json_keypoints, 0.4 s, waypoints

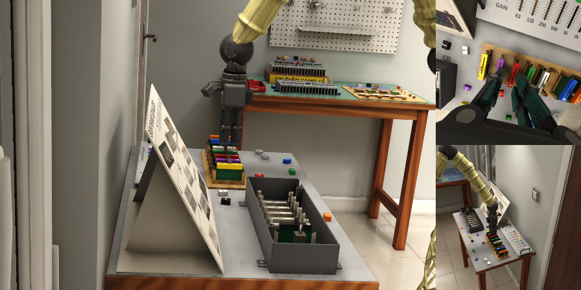R 429 -684 106, 0 0 -100, -81 -58 0, 25. Camera 1751 52 517, -83 -48 -28, -52 85 7
{"arm": {"points": [428.8, -684.7, 226.1, 447.2, -671.2, 106.2, 410.7, -697.4, 106.0]}}

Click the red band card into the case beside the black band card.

{"arm": {"points": [421.6, -693.1, 217.1, 439.6, -680.5, 97.0, 403.1, -706.7, 97.2]}}
